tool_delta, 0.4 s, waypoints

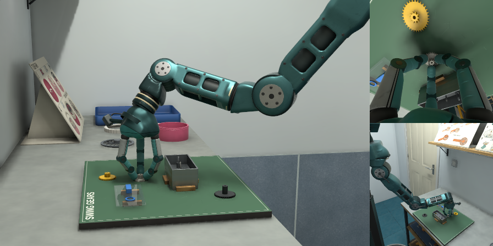R -105 338 1111, -1 100 0, 82 0 57, 17, tips 0 -17 153, 14 8 152, -14 8 152. Base. Camera 373, 0 19 98, 100 0 0

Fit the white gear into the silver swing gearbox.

R499500504500500500483t500503499i498498499m504498500 B500500500
